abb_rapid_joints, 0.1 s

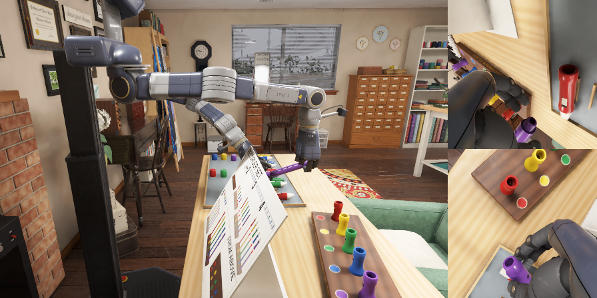R joints 35 90 -104 34 103 -82 106, 645 -360 175, 21 59 -78, -24 -74 -63, 17, tips 14 28 124, 24 59 126, 6 61 125, -9 41 57, -21 40 52. L joints -23 72 -91 52 44 -38 -54, 537 -278 124, 87 -11 -48, 37 78 50, 47, tips 15 -16 124, 24 -79 126, 6 -78 125, -10 -41 61, -22 -40 55. Torso joints 675. Base. Camera 116 -1131 496, 27 92 -29, 96 -28 -1
T_ROB_R: MoveAbsJ [35.2,90.3,-103.6,33.9,102.9,-81.6,106.2], vmax, fine, tool0;
T_ROB_R: g_MoveTo 16.9;
T_ROB_R: Set_thumb [14.4,28.0,124.2];
T_ROB_R: Set_index [24.0,58.7,126.0];
T_ROB_R: Set_middle [6.2,61.1,125.2];
T_ROB_R: Set_ring [-9.5,40.8,57.4];
T_ROB_R: Set_little [-21.4,40.3,52.4];
T_ROB_L: MoveAbsJ [-22.7,71.5,-91.3,52.0,43.9,-38.0,-53.8], vmax, fine, tool0;
T_ROB_L: g_MoveTo 47.3;
T_ROB_L: Set_thumb [15.3,-15.9,124.1];
T_ROB_L: Set_index [24.1,-78.7,125.8];
T_ROB_L: Set_middle [6.4,-77.8,125.4];
T_ROB_L: Set_ring [-10.0,-40.9,60.7];
T_ROB_L: Set_little [-21.6,-39.7,55.2];
Set_torso [675.2];
Set_base [0.0,0.0,0.0];

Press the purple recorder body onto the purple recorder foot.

T_ROB_R: MoveAbsJ [32.7,90.0,-103.1,27.9,103.1,-82.7,102.9], vmax, fine, tool0;
T_ROB_R: g_MoveTo 2.3;
T_ROB_R: Set_thumb [18.1,53.7,115.2];
T_ROB_R: Set_index [21.2,44.4,120.7];
T_ROB_R: Set_middle [5.1,49.2,120.1];
T_ROB_R: Set_ring [-10.5,41.7,56.6];
T_ROB_R: Set_little [-21.0,40.4,52.4];
T_ROB_L: MoveAbsJ [-16.0,70.9,-92.5,64.4,37.9,-44.7,-43.7], vmax, fine, tool0;
T_ROB_L: g_MoveTo 49.5;
T_ROB_L: Set_thumb [15.4,-14.7,124.1];
T_ROB_L: Set_index [24.0,-79.7,125.8];
T_ROB_L: Set_middle [6.4,-78.7,125.3];
T_ROB_L: Set_ring [-10.0,-40.5,63.7];
T_ROB_L: Set_little [-21.6,-39.7,57.2];
Set_torso [676.7];
